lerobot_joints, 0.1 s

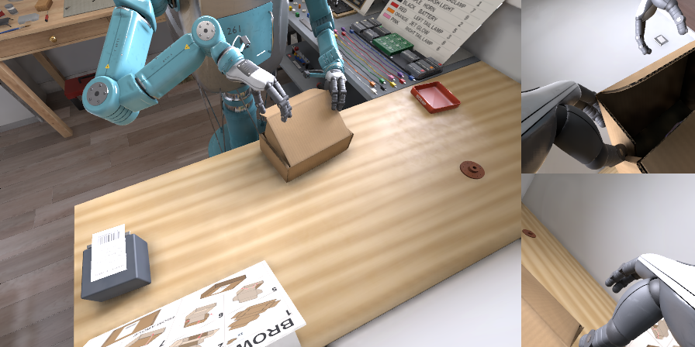R joints 62 46 -60 143 18 -83 67, 483 -108 948, 38 18 -91, 89 20 41, 78, tips 15 0 125, 21 93 125, 4 93 125. L joints 1 33 -24 121 -13 -3 41, 481 108 847, 68 -49 -55, -49 26 -83, 41, tips 15 -22 123, 22 -79 125, 4 -76 125. Torso joints 226. Base. Camera 867 -354 1369, -48 25 -84, 51 86 -4
{"right_j1.pos": 62.4, "right_j2.pos": 45.6, "right_j3.pos": -59.6, "right_j4.pos": 142.7, "right_j5.pos": 17.7, "right_j6.pos": -83.3, "right_j7.pos": 67.3, "right_grip.pos": 81, "right_thumb_x.pos": 15.3, "right_thumb_y.pos": 0.3, "right_thumb_z.pos": 124.6, "right_index_x.pos": 21.2, "right_index_y.pos": 92.9, "right_index_z.pos": 125.1, "right_middle_x.pos": 4.0, "right_middle_y.pos": 93.3, "right_middle_z.pos": 125.1, "left_j1.pos": 1.0, "left_j2.pos": 32.5, "left_j3.pos": -23.7, "left_j4.pos": 121.2, "left_j5.pos": -13.1, "left_j6.pos": -3.0, "left_j7.pos": 41.0, "left_grip.pos": 42, "left_thumb_x.pos": 14.7, "left_thumb_y.pos": -21.9, "left_thumb_z.pos": 123.5, "left_index_x.pos": 21.6, "left_index_y.pos": -79.3, "left_index_z.pos": 125.3, "left_middle_x.pos": 3.8, "left_middle_y.pos": -76.0, "left_middle_z.pos": 125.0, "t1.pos": 225.9, "forward.pos": 0.0, "left.pos": 0.0, "turn_left.pos": 0.0}

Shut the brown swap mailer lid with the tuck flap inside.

{"right_j1.pos": 71.6, "right_j2.pos": 26.7, "right_j3.pos": -62.5, "right_j4.pos": 139.0, "right_j5.pos": 21.2, "right_j6.pos": -108.6, "right_j7.pos": 71.2, "right_grip.pos": 81, "right_thumb_x.pos": 15.4, "right_thumb_y.pos": 0.4, "right_thumb_z.pos": 124.6, "right_index_x.pos": 21.2, "right_index_y.pos": 93.0, "right_index_z.pos": 125.1, "right_middle_x.pos": 4.0, "right_middle_y.pos": 93.4, "right_middle_z.pos": 125.1, "left_j1.pos": 1.1, "left_j2.pos": 32.4, "left_j3.pos": -23.8, "left_j4.pos": 120.9, "left_j5.pos": -13.1, "left_j6.pos": -2.9, "left_j7.pos": 41.0, "left_grip.pos": 47, "left_thumb_x.pos": 14.8, "left_thumb_y.pos": -17.1, "left_thumb_z.pos": 123.8, "left_index_x.pos": 21.6, "left_index_y.pos": -78.1, "left_index_z.pos": 125.2, "left_middle_x.pos": 3.9, "left_middle_y.pos": -76.1, "left_middle_z.pos": 125.0, "t1.pos": 225.7, "forward.pos": -0.1, "left.pos": 0.1, "turn_left.pos": 0.0}
